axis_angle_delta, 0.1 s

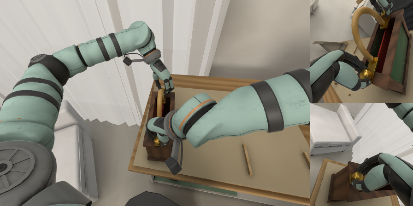R 299 135 167, -1 -2 -100, 26 97 -2, 18, tips 14 26 104, 21 55 105, 5 57 105. L 492 211 168, 0 -1 -100, 26 97 -1, 18, tips 11 -24 104, 20 -55 105, 5 -54 105. Base. Head 27 42. Camera 143 42 546, 56 34 -76, 45 -89 -6

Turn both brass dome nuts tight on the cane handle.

right position: 0.3 0.0 0.1; rotation: 0.06 -0.04 -1.00 17.4; gripper: 0.3; thumb: 0.0 0.4 -0.1; index: -0.1 -0.3 -0.1; middle: 0.0 -0.3 0.0
left position: -0.1 -0.1 0.0; rotation: 0.04 -0.01 -1.00 16.9; gripper: 0.3; thumb: 0.1 -0.4 -0.1; index: -0.1 0.3 -0.1; middle: 0.0 0.3 -0.1
base: 0.0 0.0 0.0
head: -0.2 0.1
